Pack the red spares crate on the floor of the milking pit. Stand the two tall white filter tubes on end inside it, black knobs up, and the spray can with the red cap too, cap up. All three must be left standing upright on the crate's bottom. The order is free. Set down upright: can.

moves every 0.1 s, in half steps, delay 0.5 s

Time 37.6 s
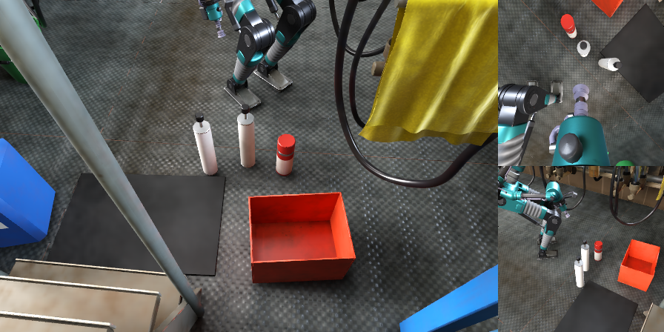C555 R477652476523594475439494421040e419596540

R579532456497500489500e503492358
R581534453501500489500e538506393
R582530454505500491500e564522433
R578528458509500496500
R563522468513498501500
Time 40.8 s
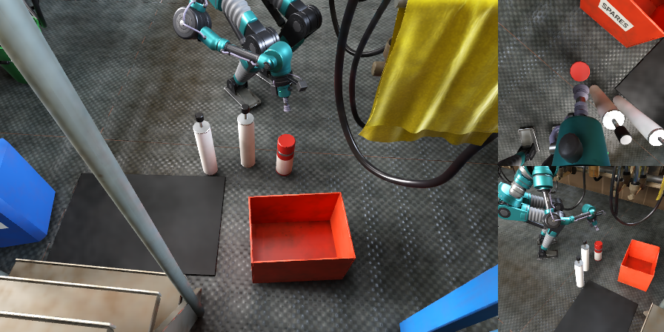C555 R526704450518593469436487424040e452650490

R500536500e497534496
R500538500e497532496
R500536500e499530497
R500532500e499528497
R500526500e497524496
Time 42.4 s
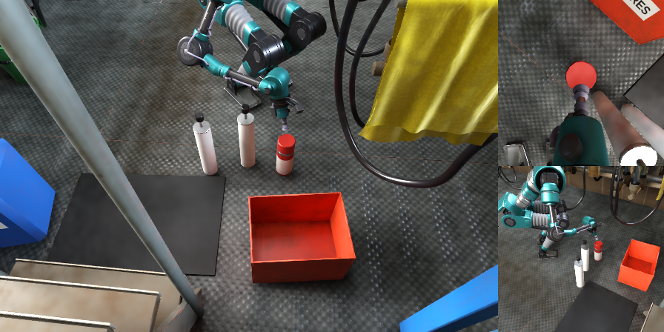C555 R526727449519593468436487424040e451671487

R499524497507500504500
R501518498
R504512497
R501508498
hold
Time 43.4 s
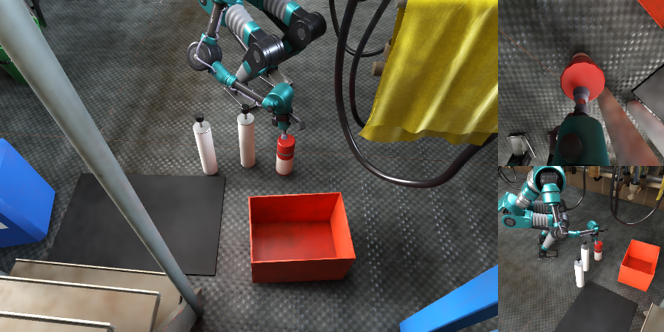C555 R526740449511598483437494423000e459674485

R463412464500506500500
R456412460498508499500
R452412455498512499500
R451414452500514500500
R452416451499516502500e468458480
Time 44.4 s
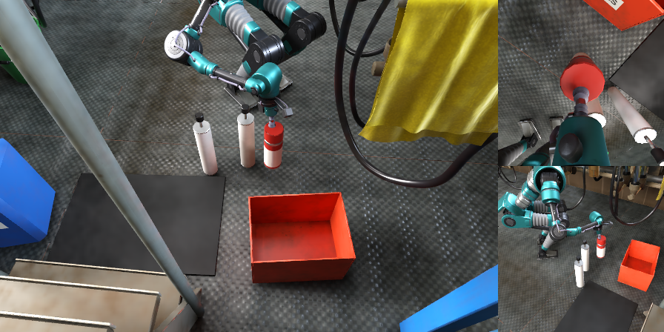C555 R512709437509598483430494429000e444659475

R497460401498516499500
R506470398498514499500
R514482396498514499500
R520490397497512501500
R522494410497506501500
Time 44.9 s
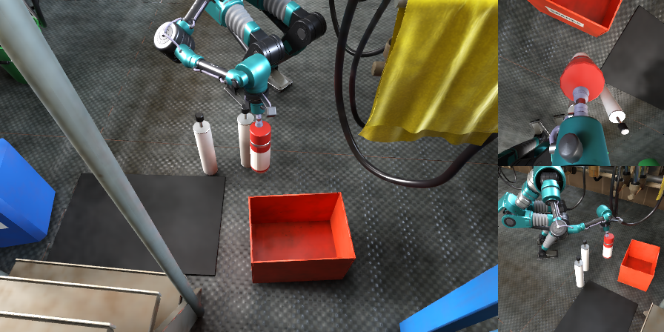C555 R502689419506598481419494442000e442650467

R521496425498504499500
R516500445
R512500461
R506498481
R503498495497500501500
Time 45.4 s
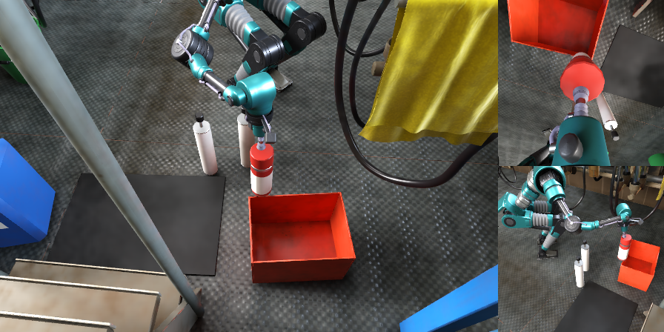C555 R503682391503598481412494454000e458648453

hold
hold
hold
Re494494499
R500498500498500499500e485480494
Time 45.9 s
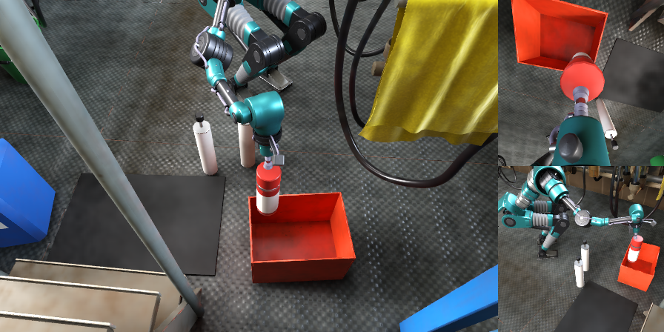C555 R507682377503598481411494455000e470644446

Re482472490
Re482468490
Re485468490
R500496500e487468491
Re489468492
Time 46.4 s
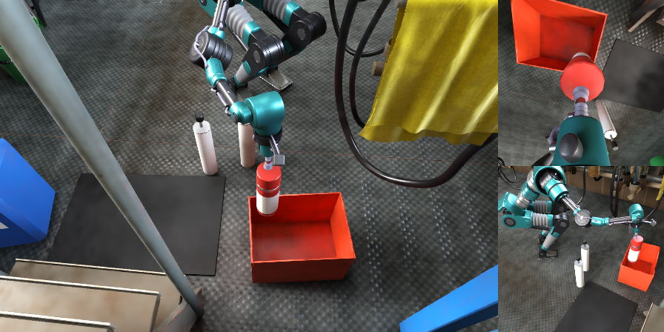C555 R507682377503598480411494455000e470644446

Re491468491
Re493470492
Re495472493
Re497474494
hold
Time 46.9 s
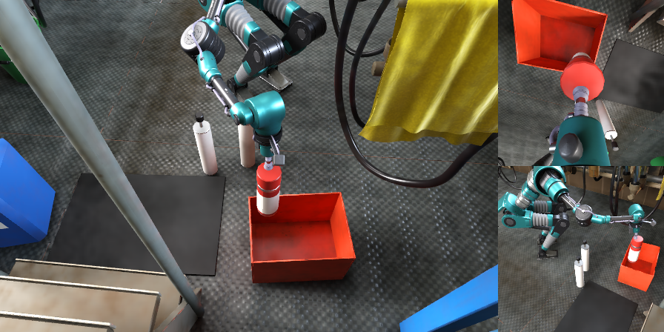C555 R507682377503598480411494455000e466636444

hold
hold
R499524502
R499554502
R498580504497500501500
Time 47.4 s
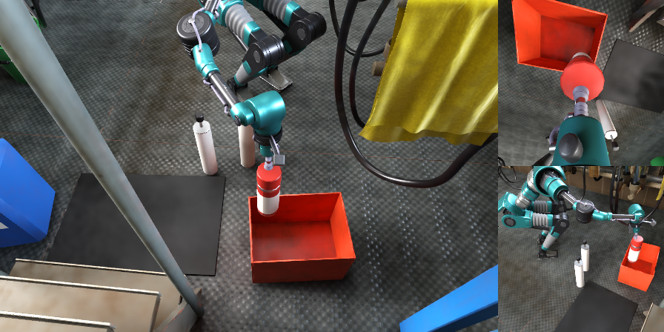C555 R507682377503598480411494455000e464628442

R497594505496500500500
R494600506494500499500
R494600506489500499500
R496602507487500499500
R496602507489500499500
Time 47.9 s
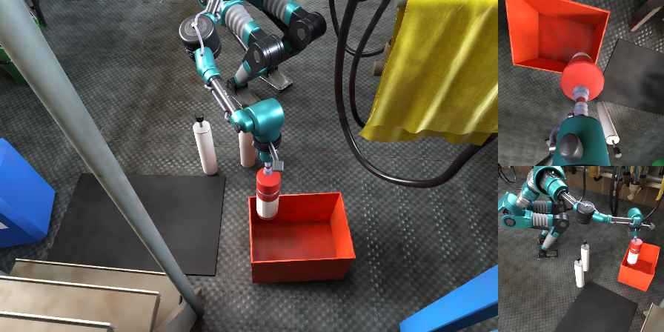C555 R507693377503598480411494455000e466632442

R497592505491500500500
R496578503491500500500
R496560503
R498544504
R499528502
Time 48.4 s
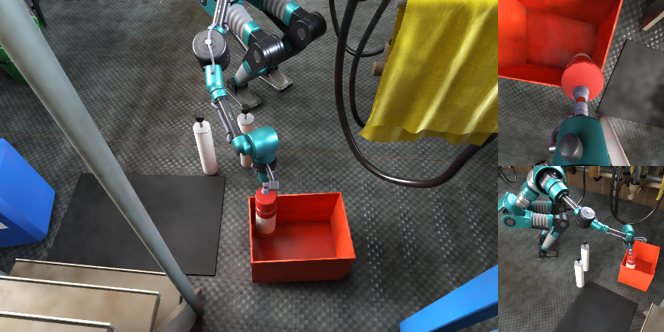C555 R506719379504596472411491456000e471642445

R500518500
hold
hold
R499504502
hold
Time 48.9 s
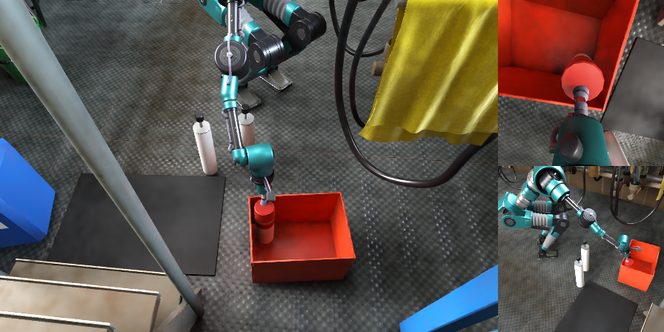C555 R505737380504595469411490456000e484653449

hold
R500506500500500500530
hold
hold
hold
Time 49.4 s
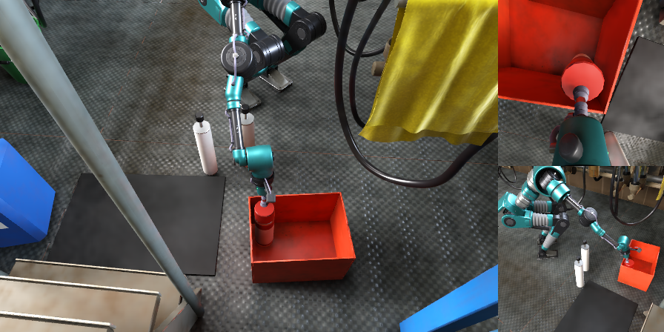C555 R505738380504595468411490456000e489654449

hold
R499498502
R499490502
R500472509496500500500
R498456520491500500500
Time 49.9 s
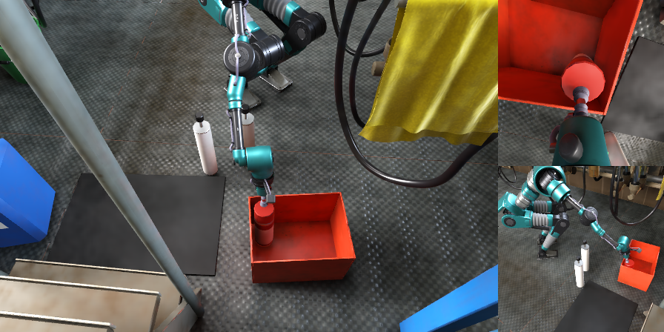C555 R505738380504595469411490456040e490654449

R491448536488500498500
R492446548481502497500
R491444559478504495500
R487442570476506494500
R485444576476506494500
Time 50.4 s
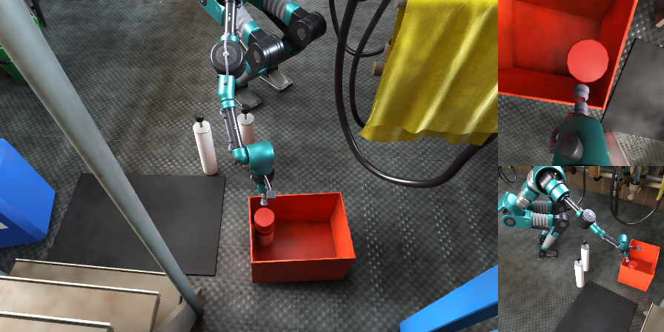C555 R505732382504594465411488457040e475650449

R488450571479506493500
R489456567485508494500
R486458575494510494500
R483456584503510495500
R482458591514510496500
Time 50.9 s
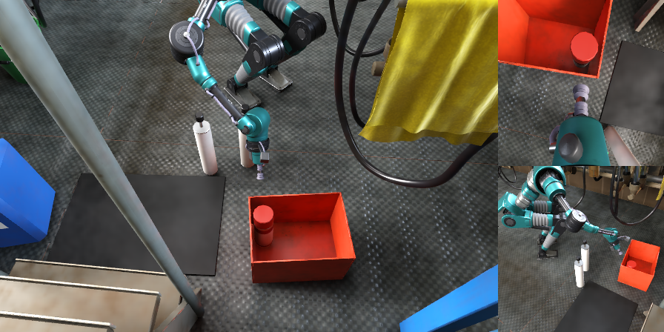C555 R502719396506585448409484462040e454639450

R483460593524510497500
R483464598530510498500
R484470601532510499500
R483478602534510500500
R483486598533508502500
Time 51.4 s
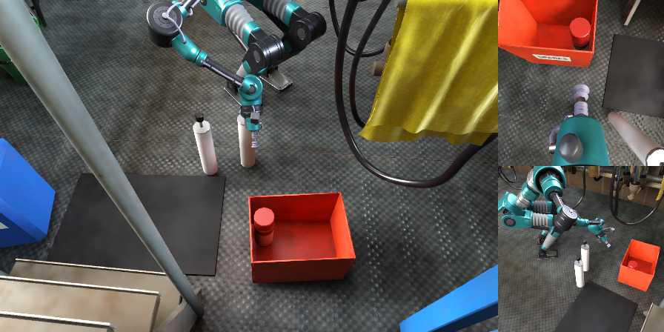C555 R498706418507581442405487471040e441628455

R485494585529504502500
R488498568521502503500
R492502548517502502500
R495504529511502501500
R497502514504500500500
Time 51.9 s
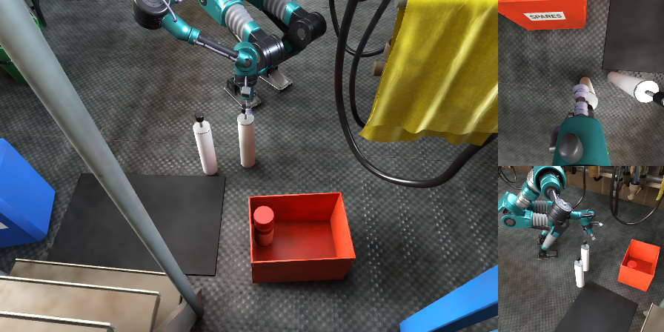C555 R494698445503594466403495477040e434616459

R499500506503500499500
hold
hold
hold
hold
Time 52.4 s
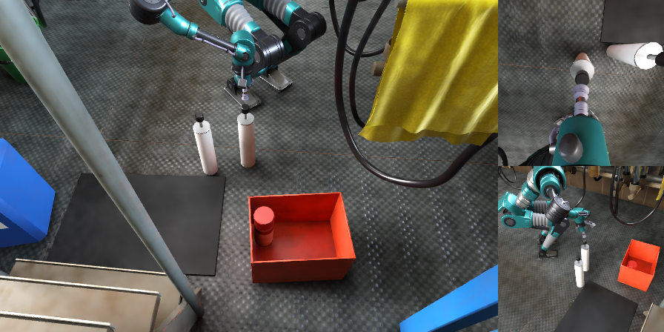C555 R491698459501598481402497479040e433613460

R500500500
hold
hold
hold
hold
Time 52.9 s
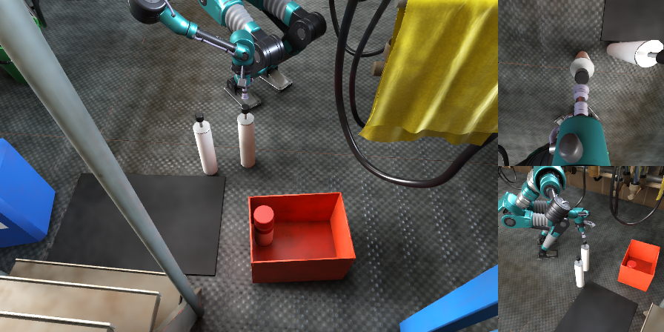C555 R491698460501598481402497479040e433613460

R499518497500500500460
R499536493
R499538493
R498530495
R500522496
R500514496
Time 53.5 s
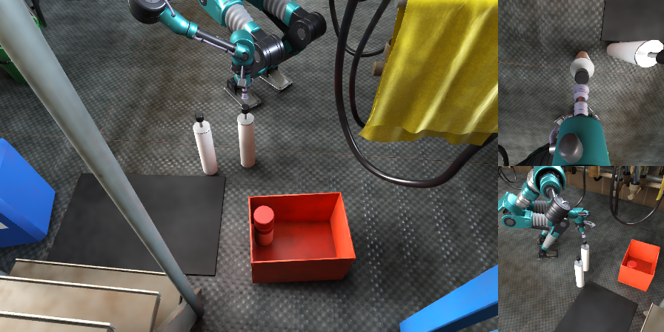C555 R491698459502598481402497479040e433613460

R501508498
hold
hold
R501482498
R503462495
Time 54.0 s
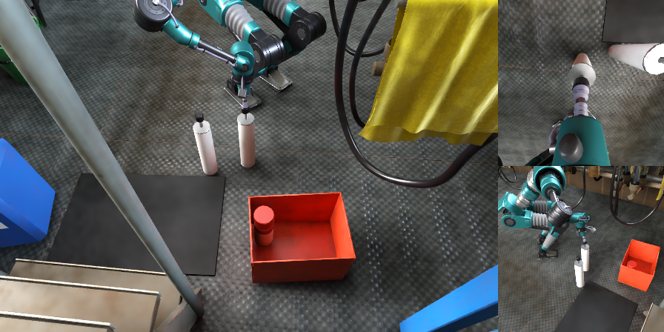C555 R491707458501598481402497479000e434619459

R511442483
R521426470500498500500
R530416462
R535416453498496499500
R538418448498494499500
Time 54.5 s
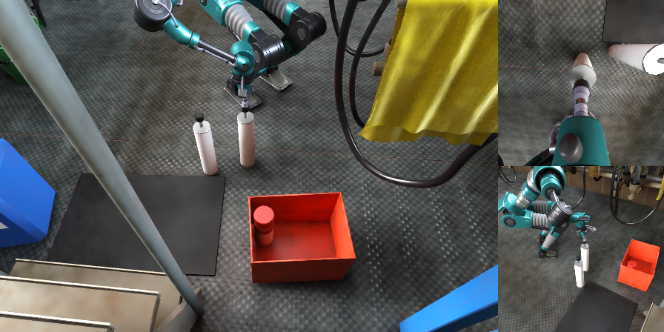C555 R491703457501598482402497479000e434617459

R539418446498494499500
R540420444498494499500
R540424440498494499500
R540428435498492499500e531526473
R538432430498492499500e538520468
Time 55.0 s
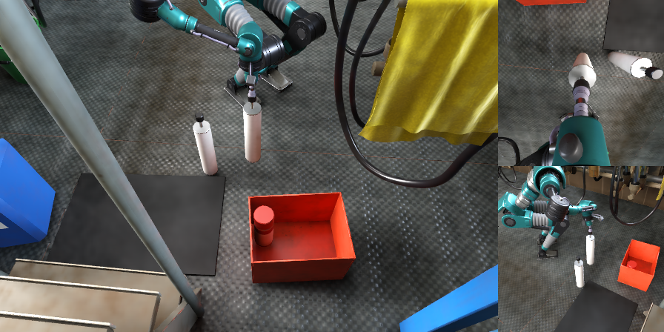C555 R498684448502598482403497476000e433611459

R538440423498492499500
R537448415498492499500
R534458409498492499500
R531466405496492500500
R528474403496492500500
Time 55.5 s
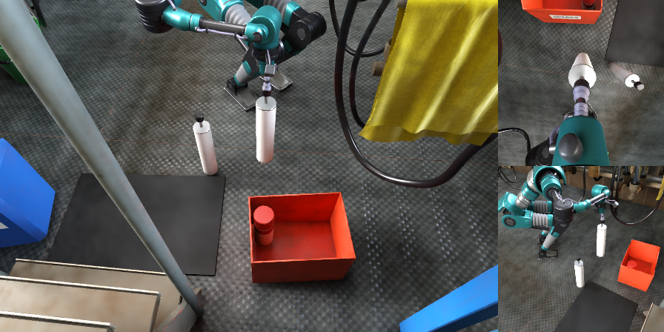C555 R509663431503598483405497470000e438616455

R525482400498494499500
R522492398498494499500
R521498400
R517500411496498500500
R514500425
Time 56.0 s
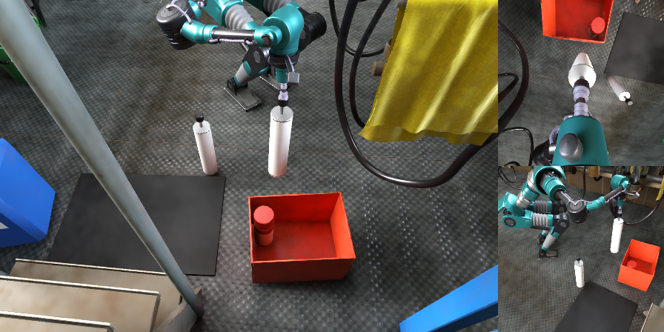C555 R518651407504598483407497462000e453622445

R510500444
R507500463498500499500
R502500480
R499500493
hold
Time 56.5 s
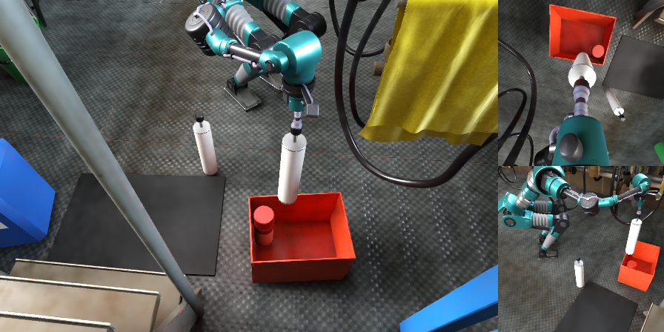C555 R524649380505598483409497458000e475621437

hold
R500526500
R500554500
R500580500
R500594500
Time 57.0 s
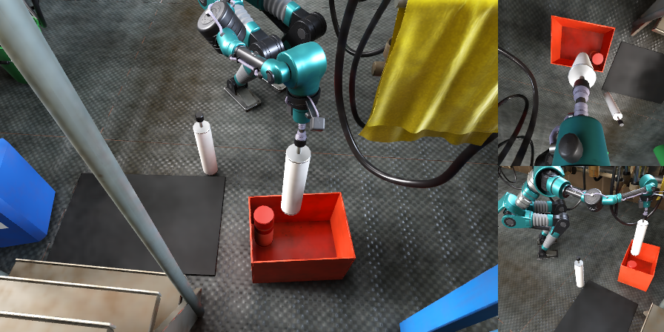C555 R525649374506598482409498458000e480619436

R500602500
R500604500
R500604500
R500602500
R499592502
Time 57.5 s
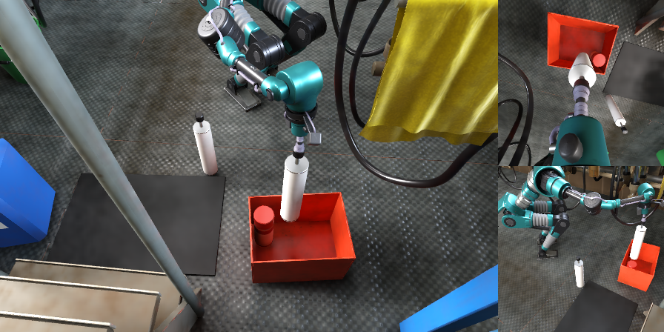C555 R525663374506598482409498458000e479624437

R499580502
R500560500
R500542500
R500528500
R500518500
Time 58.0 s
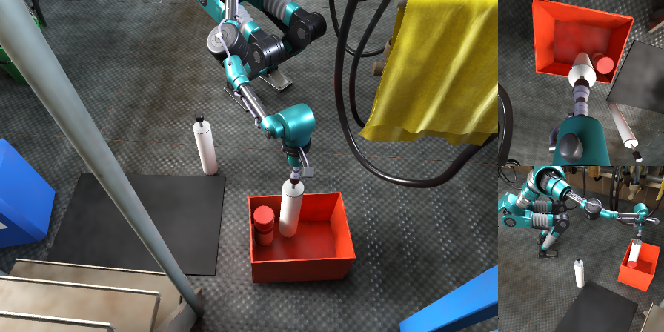C555 R525692374506598483409498458000e483635440

R500508500
hold
hold
R500506500499500502530
hold
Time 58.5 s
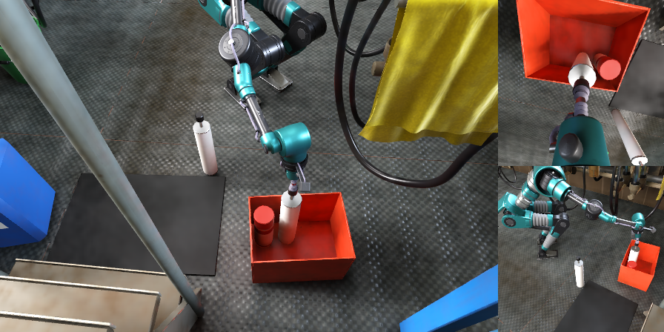C555 R525705374506598482409498458000e490640441

hold
R499504502
hold
R499498502
R499490502
R497472505498500499500
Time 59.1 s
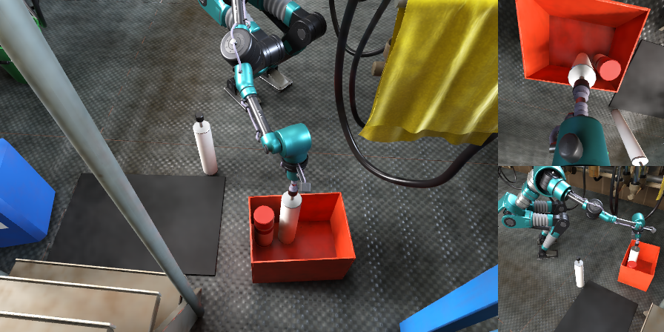C555 R525706374505598482409497459040e491640441

R492456511495500497500
R476454528489504496500
R462460545484508496500
R448470558481514494500
R438482567480520491500
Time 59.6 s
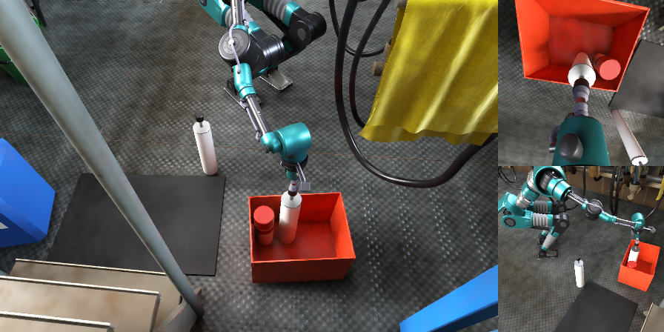C555 R525705375505598482409497458040e490640441

R436492567481524489500
R440500563482528488500
R443502558483530489500
R444502556485528490500
R447502555488530489500
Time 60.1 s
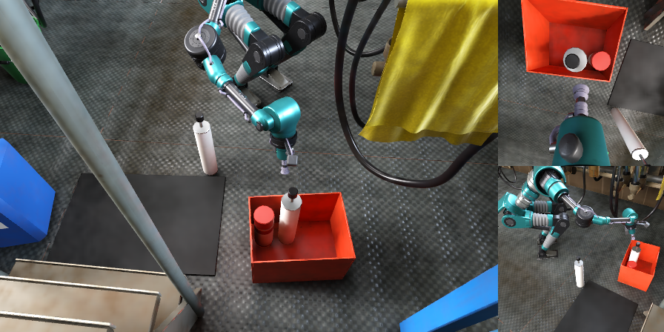C555 R517694384507595469407495465040e464637445

R447504555489532487500
R445504554492532489500
R444504556499534490500
R446504557506534489500
R447504555510532490500
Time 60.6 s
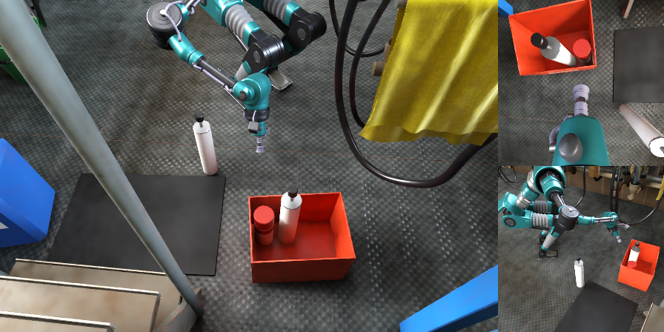C555 R501694401506587451401500489040e441626454

R447506555514532492500
R447504555515532493500
R446504557517530493500
R443506558519530494500
R441508561522528494500
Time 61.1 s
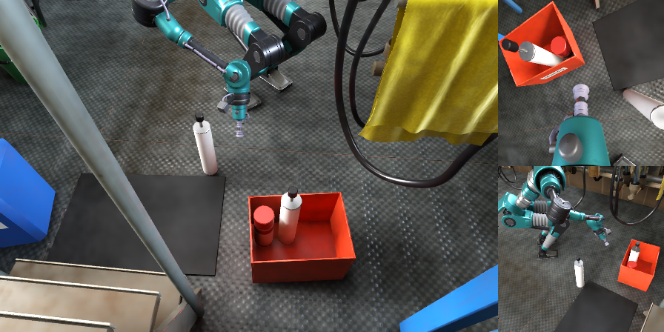C555 R486694417499585447403511520040e433613459

R437508566523526495500e495458518
R438506564523520496500
R446506557520514497500
R457506545515508497500
R470504529511502497500
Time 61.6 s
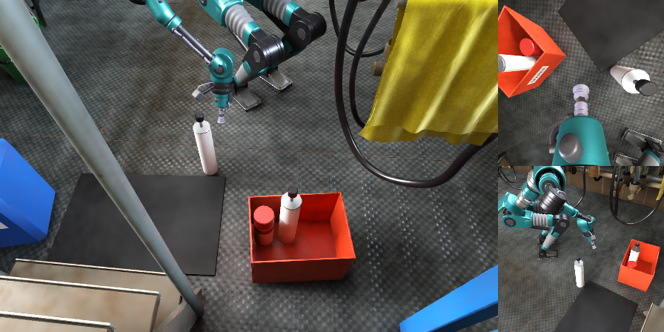C555 R471696432492592461414513549040e431600463

R483502518507500499500
R492500510
hold
hold
R498504499500500500460
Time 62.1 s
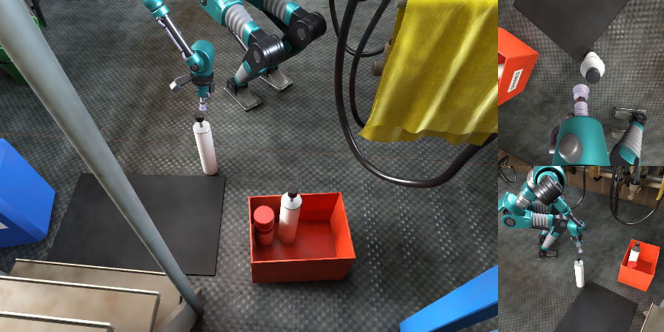C555 R456698448490598480424505564040e431590466

R496520498
R496534495
R496536495
R496530495
R497522496
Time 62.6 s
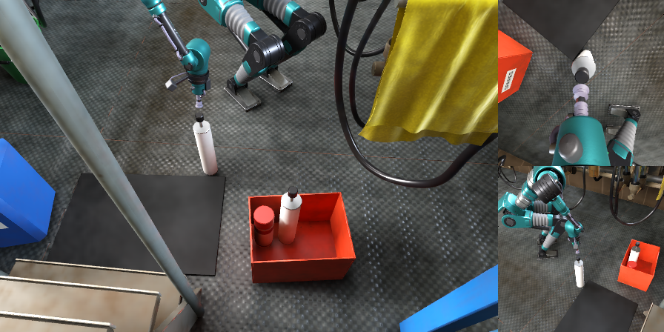C555 R453698451491598483424504565040e431588467

R498514499
R498506499
hold
hold
hold
